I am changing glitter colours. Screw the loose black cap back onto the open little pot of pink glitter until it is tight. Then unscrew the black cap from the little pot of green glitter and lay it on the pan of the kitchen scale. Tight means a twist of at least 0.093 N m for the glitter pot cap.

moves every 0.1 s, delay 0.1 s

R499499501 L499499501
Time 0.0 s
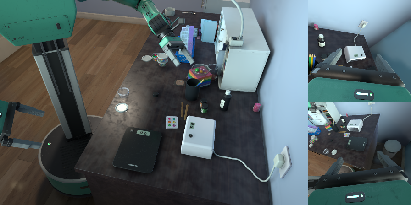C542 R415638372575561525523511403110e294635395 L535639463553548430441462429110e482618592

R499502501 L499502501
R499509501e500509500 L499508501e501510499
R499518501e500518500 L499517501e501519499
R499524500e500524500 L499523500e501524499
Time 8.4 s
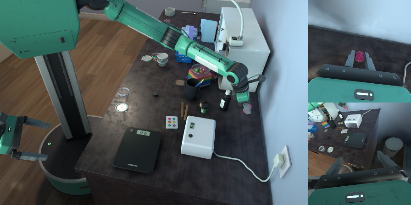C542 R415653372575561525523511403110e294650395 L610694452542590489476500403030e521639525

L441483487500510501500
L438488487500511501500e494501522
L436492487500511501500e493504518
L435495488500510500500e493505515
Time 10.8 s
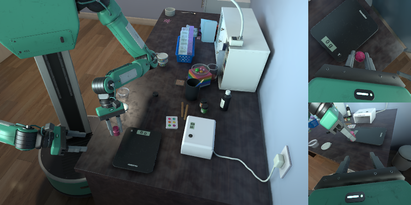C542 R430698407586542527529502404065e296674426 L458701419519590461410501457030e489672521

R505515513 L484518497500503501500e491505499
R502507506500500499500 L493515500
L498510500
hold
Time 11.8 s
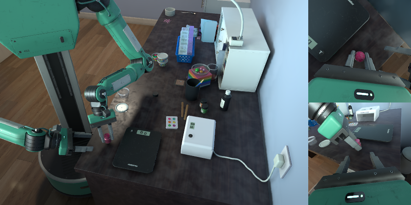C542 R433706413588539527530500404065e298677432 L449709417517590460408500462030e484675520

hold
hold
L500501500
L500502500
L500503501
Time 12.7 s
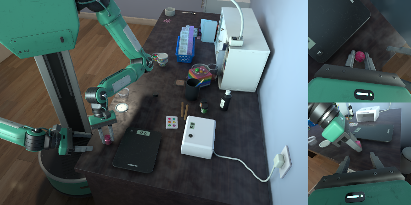C542 R432706414588539527530500404065e298677432 L450711417517590460408500462030e484675521

L500499501
hold
hold
hold
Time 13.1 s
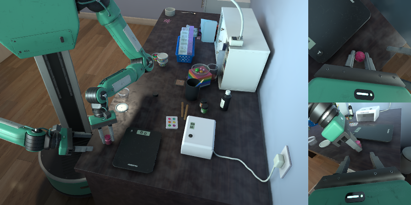C542 R432706413588539527530500404065e298677432 L450711417517590460408500462030e484675521

hold
L499499500
L499499500499500500516
hold
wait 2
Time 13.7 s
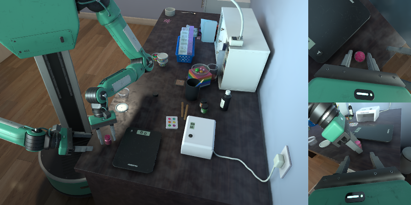C542 R432706413588539527530500404065e298677432 L450711417517590459408500462046e484675521

L499498501
L499493502
L499485504
L499475506
L502470510500496501506
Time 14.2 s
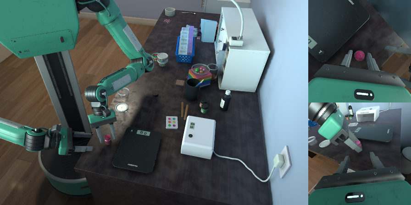C542 R432706413588539527530500404065e298677432 L449709418517590459408500462046e485674521

L510470516499489503500e499500508
L521475524498480505500e496500521
L532483533497469508500e494499535
L541489539495461510500e491497545
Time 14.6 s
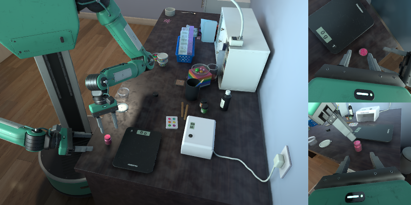C542 R432706413588539527530500404065e298677432 L453697424519590461415495448052e485674525

L546493541494457511500e486496551
L548495542493456511500e481495551
L548496544492455510500e475495550
R500500501500500500497 L545497546491455509500e468496546
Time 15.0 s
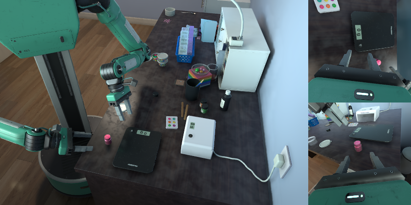C542 R432706414588539527530500404065e298677432 L472693441526591466460479411052e479672545

R501499501 L540500549492454509500e460497542
R502499502 L534503553494454511500e453498536
R504500503 L529507557496454513500e449500527
R506501503 L524509559499455516500e450503517
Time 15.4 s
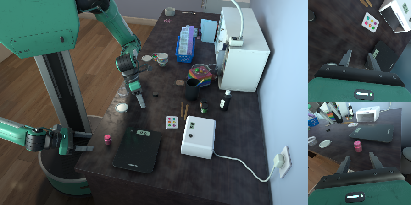C542 R433706414588539527530500404062e299677432 L489693461532592476525467409052e464670563

R508501504 L521510560501455518500e455506505
R509501504 L518511557502456519500e463508495
R509501505 L516513553503459519500e471510489
R508500504 L513514544503465516500e487503496
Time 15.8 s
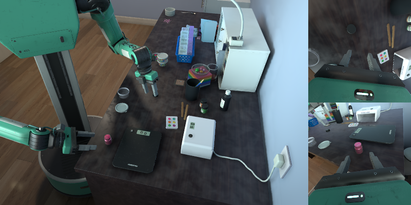C542 R436706415588539527530500405062e302678432 L498697485518598492581481445052e445672567

R507500504 L509516532503474512500e500496506
R506500504 L505516521502483507500e506492512
R505500503 L502513510501492503500e506493511
L500509503e506495508
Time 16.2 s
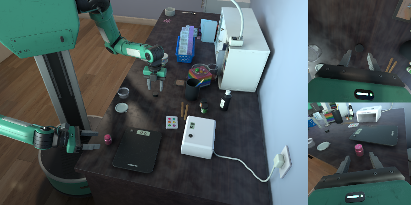C542 R440707417588539527530500405062e304679433 L502703499501600499598499481052e442671568

hold
hold
hold
hold
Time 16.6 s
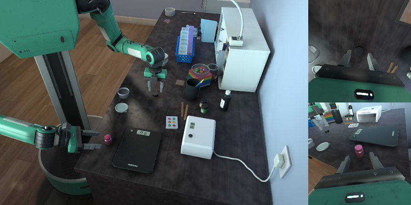C542 R441707417588539527530500404062e305679433 L502706500501600500599499483052e444670570

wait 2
R503502502500500500488
R507504503 L499500501500500500492
R512506504 L499502501
R515507505 L499506500
R514507505 L498510500
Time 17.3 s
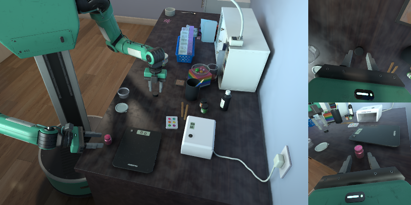C542 R443709418588539527530500405050e308680433 L502706500500600500599499483044e443670570

R511505504 L498512500
R507503503 L499510501
R504502502 L499507501
hold
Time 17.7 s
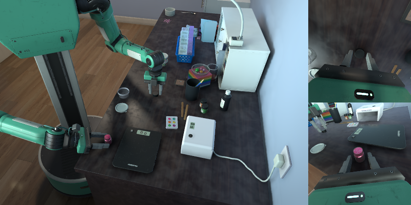C542 R449711420588539527530500404050e313680434 L502711500500600500599500483044e442670570

R500499501
hold
R499499501499500500460 L499499500500500500460
R499500500500500500460 L499499500500500500460
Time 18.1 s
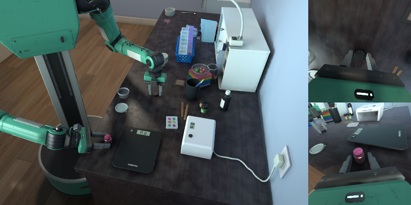C542 R449712420588539527530500404050e314681434 L502712500500600500599500483044e442670570

R499499500500500500460 L499499500500500500460
R499499500500500500490
R499499501500500500490
R499499501500500500490
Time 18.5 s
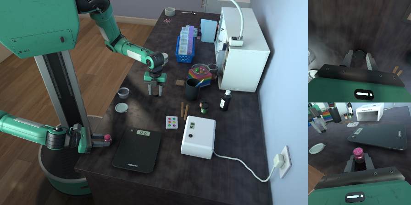C542 R449712420588539527530500405030e314680434 L502712500500600500599500483044e442670570

L499499501500500500469
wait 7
L499499500
hold
hold
hold
L499494500
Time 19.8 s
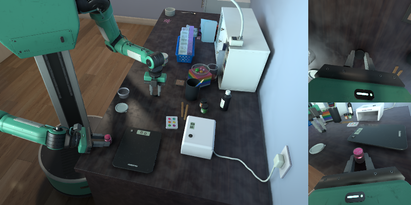C542 R449712420588539527530500405030e314680434 L502712500500600500599500483030e442670570

L498489499499499500500
L495484494499495500500
L490481486500489500500
L482481473501481500500e499516473
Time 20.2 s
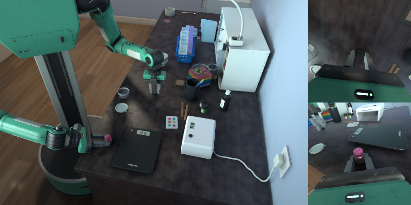C542 R449712420588539527530500404030e314680434 L501707498500600499599500488030e442670569

L475484461500473500500e507515472
L471487453500467500500e516512473
L469489450499464501500e518513469
L469491450499464501500e516513464
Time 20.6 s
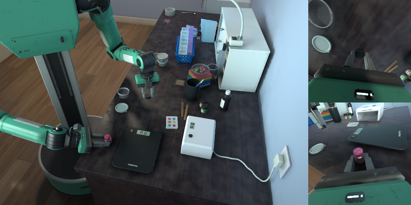C542 R449711420588539527530500404030e314680434 L491701481501600500596499528030e445676559

L469491450499464501500e534507470
L468492450499464501500e554498474
L466494450499463501500e561494469
L465495449499462501500e553495458
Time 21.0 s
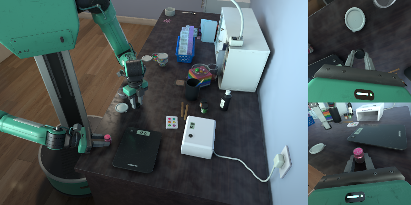C542 R449712420588539527530500404030e314680434 L478698460501600500569499572030e459679546

L463496449499462502500e541496449
L462497449499462502500e530497444
L462497449499462501500e519497441
L464498451499466501500e507499442
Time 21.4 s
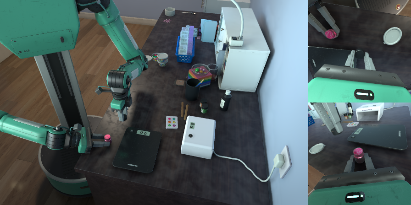C542 R449712420588539527530500404030e314680434 L463697439501600501521499598030e477677526

L466500454499471501500e497500447
L473503464499480501500e496499460
L480506475499488501500e500497473
L489507487499494501500e505496487
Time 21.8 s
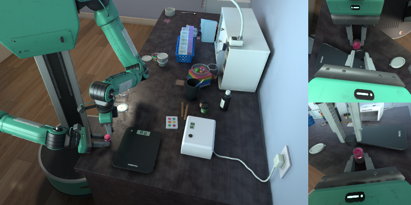C542 R449712420588539527530500404030e314680434 L451698421501600500485500599030e478677504

L496507495e508496495
Le506497499
hold
L499499501
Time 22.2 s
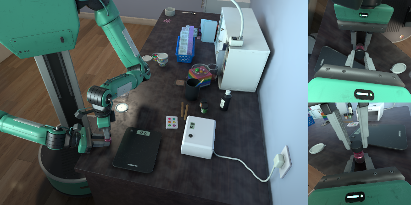C542 R449712420588539527530500404030e313680434 L450700419500600500482500598030e481675501

hold
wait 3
L500500501499500502500
L500502501498500506500e509496506
L500503501497500510500e515494510
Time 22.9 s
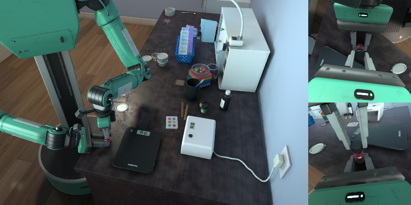C542 R449712420588539527530500405030e313680434 L450700419498600499482501598030e481675502

L500503500497500510500
L500503500498500507500e506498509
L498502501499500504500
L496501500
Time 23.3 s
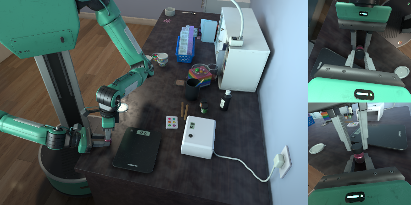C542 R449711420588539527530500405030e313680434 L450702419486599495482502598030e485674506

L496501500
L497500500500500498500
L497500500501500495500
L497500500502500492500
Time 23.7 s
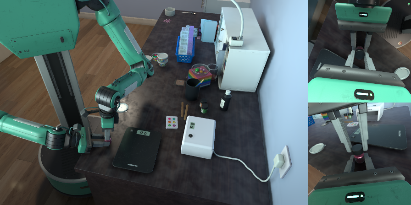C542 R449712420588539527530500405030e313680434 L449703419488599496481502598030e485674506

L498500500503500491500
L499500501502500492500
L500501501501500495500
L501503501501500498500
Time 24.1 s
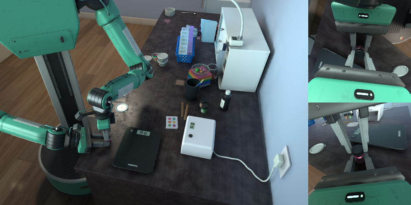C542 R449711420588539527530500404030e313680434 L449703418499600499482501598030e484674502

L501504501
L500504501
hold
hold
L499503500499514500500
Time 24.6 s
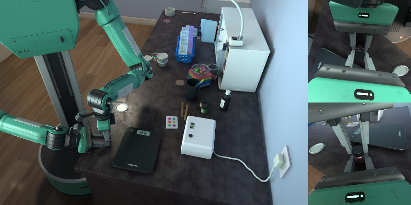C542 R449712420588539527530499404030e314680434 L449704419500600500482500598030e484674501

L499502500499529500500
L499502500499543500500
L499502500499552499500e530479490
L499502500499556499500
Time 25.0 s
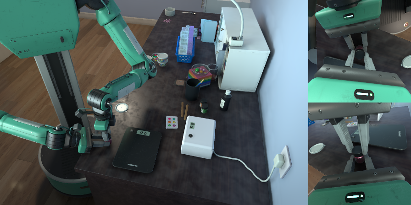C542 R449712420588539527530500404030e313680434 L449704419500600500517500598030e489670500

L499502500500557500500
L498502500500558500500
L498501500499558500500
L498501500499557500500
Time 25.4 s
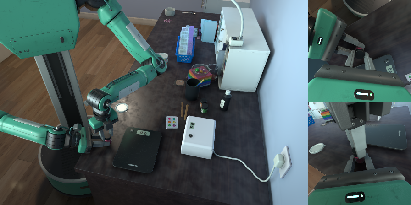C542 R449712420588539527530500404030e313680434 L449704418500600500583500555030e501661495

L498501500500558500500
L498501500500558500500
L498501501499557500500
L497501501499558500500e514479487
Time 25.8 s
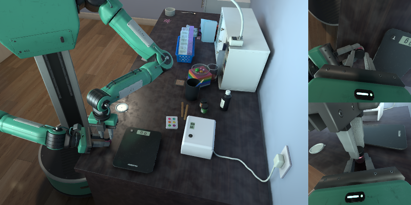C542 R449712420588539527529500404030e313680434 L449704418500600500597500477030e508653490

L497501501500558500500
L497501501500557500500
L498501501500557500500
R500499501 L498501501499558500500
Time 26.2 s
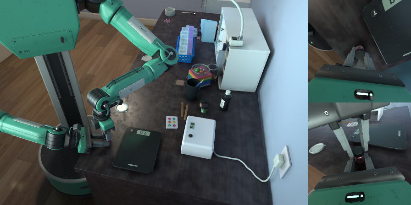C542 R449712420588539527530500404030e313681434 L449704418500600500549500413030e513644485

L498501502499558500500
L498501502500558499500
L498501502500558499500
L498502501500558500500
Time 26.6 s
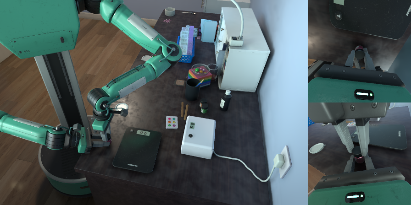C542 R449712420588539527530499405030e313681434 L449705419500600500470500405030e516637481

L498502502500558500500
L498502502499557500500
L498502502499556500500
L499502502500548500500e502484489
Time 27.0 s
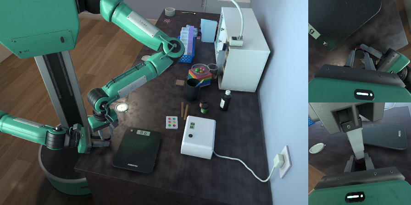C542 R449712420588539527530500405030e313681434 L449705419500600500409500458030e519630477

L499502501500538500511
L498501501500522500500
L499501501
hold
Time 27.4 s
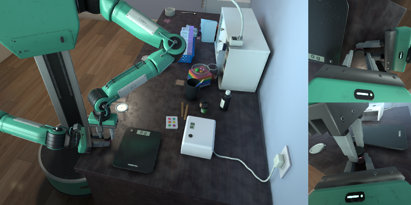C542 R449712420588539527530500405030e313680434 L449705419500600500401500510041e519625474

L499499501500498500500
L499499501500487500500
L499498500500473500500
L499498499500458500500
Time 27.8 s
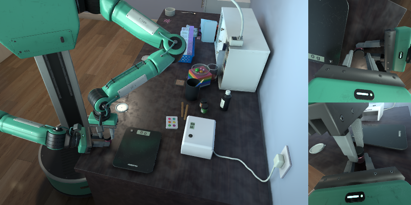C542 R449712420588539527530500405030e313680434 L449705419500600500400500504041e519626474

L499499500500448500500
L499500501500444500500
L499500501500444500500
L500499500500444500500
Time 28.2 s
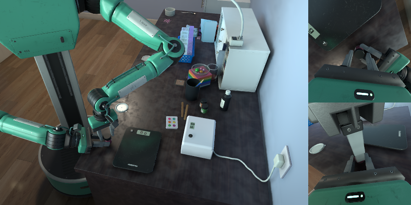C542 R449712420588539527530500405030e313680434 L449705419500600500420500440041e518632478

L499499500500443500500
L499499500500443500500
L499500501500443500500
L499499501500444500500
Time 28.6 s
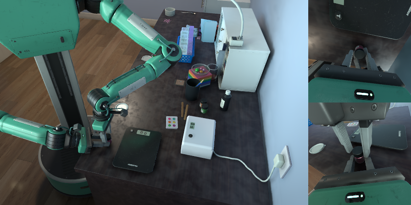C542 R449712420588539527530500405030e313680434 L449705419500600500490500401041e515639482

L499499501500444500500
L499499500500444500500e492515509
L500500500499443500500
L500500500499443500500
